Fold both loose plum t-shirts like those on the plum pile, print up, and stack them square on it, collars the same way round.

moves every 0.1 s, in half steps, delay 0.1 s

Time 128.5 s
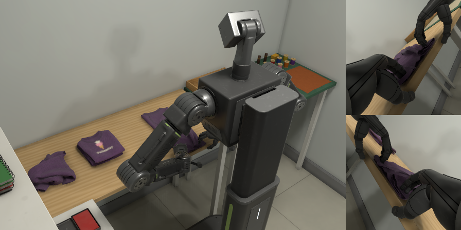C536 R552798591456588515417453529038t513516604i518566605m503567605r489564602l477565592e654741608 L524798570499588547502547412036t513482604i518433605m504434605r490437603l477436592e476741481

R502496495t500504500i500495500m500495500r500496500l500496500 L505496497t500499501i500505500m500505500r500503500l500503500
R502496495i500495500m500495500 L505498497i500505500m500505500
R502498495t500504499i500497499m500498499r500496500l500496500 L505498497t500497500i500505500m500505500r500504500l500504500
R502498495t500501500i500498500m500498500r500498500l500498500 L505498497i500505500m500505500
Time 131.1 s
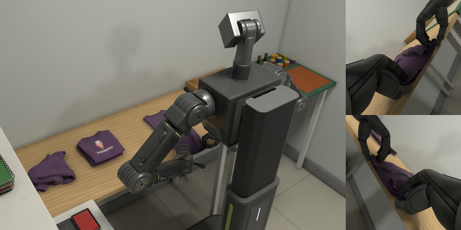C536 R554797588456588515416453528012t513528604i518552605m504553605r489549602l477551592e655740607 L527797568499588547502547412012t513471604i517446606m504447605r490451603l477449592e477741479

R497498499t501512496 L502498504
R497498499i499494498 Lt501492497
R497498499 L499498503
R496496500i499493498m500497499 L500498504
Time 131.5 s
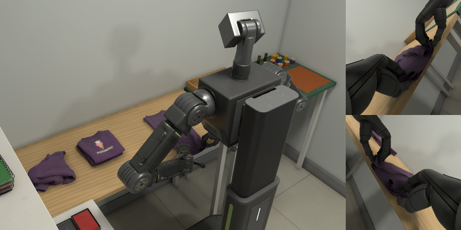C536 R554797588456588515416453528001t514536602i518550604m504551604r489547602l477549592e655741607 L528797569499588547502547412000t513462601i518450604m504450604r490452602l477451592e477741479

Rt501509496r500499500l500499500 Lt501492497r500501500l500501500
hold
Rm500497499
hold
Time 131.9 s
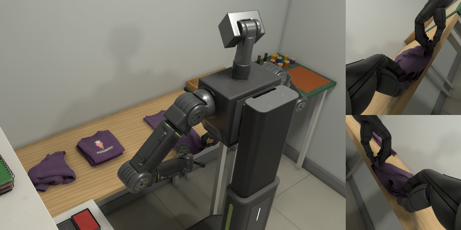C536 R553796588456588515416453528001t513536602i517550604m503550604r489546602l476548592e655741607 L527796569499588547502547412000t513462602i517450605m504449604r490453602l476452592e477741480

Li499508498
hold
Rt501510496
Lt501491496m500504499r500501500l500501500
Ri500492498
Rm500497499 Li500508497
hold
Rm500496499r500499500l500499500
Ri500492497
R498496501 L498494501
R495482507498500496500t501511495 L495480507496500500500
R488466512498500492500 L489466514491500500500
R485456519497500488500 L485456520488500499500
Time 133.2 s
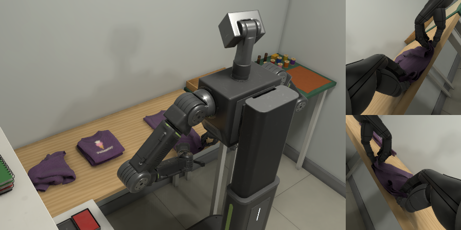C536 R553795588457589515416454529001t513536602i518549605m503549604r489546602l476547592e654741607 L527795570499589546502546411000t513462602i518450605m503450605r490454602l476453592e476741480

R482450522496500487500 L483450524487500500500
R479446526496502487500 L482446527485500501500e469486533
R477444527497502484500 L481444529485498501500e467488538
R476442529497502484500 L478442533485498501500
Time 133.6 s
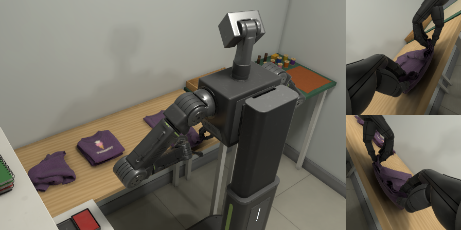C536 R550787592463592513413461530001t513536602i518549605m503549604r489546602l476547592e653739612 L524787574499592539502539408000t513462602i518451605m503450605r490454602l476453592e473739483

R474442533497500484500 L477442536483498502500
R473442536497500484500 L475442539483500502500
R470442539497502484500e454486551 L475442541483500502500
R469440542496502482500 L472442543483500502500
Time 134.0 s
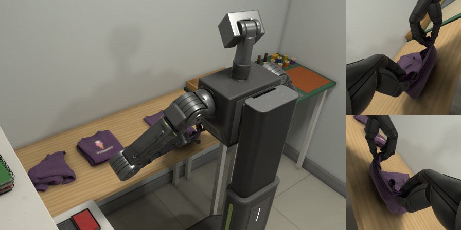C536 R546779598471595512410469532001t513536602i518549605m503549604r489545602l476547592e648738618 L520779579498595531503531405000t513462602i518451605m503450605r490454602l476453592e468737490

R467440543496502482500 L469440546482498500500
R465440546496500482500 L466440548482498500500
R464444549496500482500 L465442552482498500500
R461448552494500483500 L462448554482500500500
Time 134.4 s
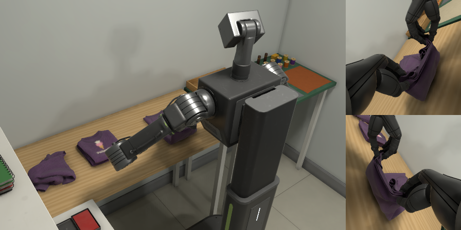C536 R541770605481598509408479533001t513536602i518549605m503549604r489545602l476547592e640735626 L515770586498598521504522402000t513462602i518451605m503450605r490454602l476453592e463735500

R457454559494502483500 L460456560481500498500
R455462562492502484500 L457462563481498498500e477466571
R452468566491502482500 L455466567480498496500
R450474567489502481500 L451472568479498497500
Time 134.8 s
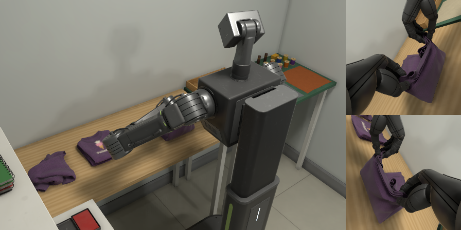C536 R534763614490599506407489534001t513536602i518549605m503549604r489545602l476547592e631731633 L509763596498599511504511401000t513462602i518451605m503450605r490454602l476453592e460731511

R447480570489502481500e435458540 L452480570478498495500e482458573
R447492570489502481500e436454538 L450492571477498494500e485456570
R449504569489502481500e437460531 L450504571479498493500e492464566
R451516568486502480500 L451516568478498491500e501476562
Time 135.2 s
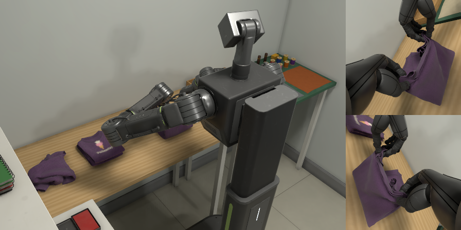C536 R526761625501600499407501536001t513536602i518549605m503549604r489545602l476547592e621726639 L501761607501600498505498400000t513462602i518451605m503450605r490454602l476453592e457725522

R452526566486502480500 L453526568479498493500
R456534564485502483500 L456534564479498493500
R456538561486502485500 L458540560480498492500
R458544556487502486500 L461544557482498491500
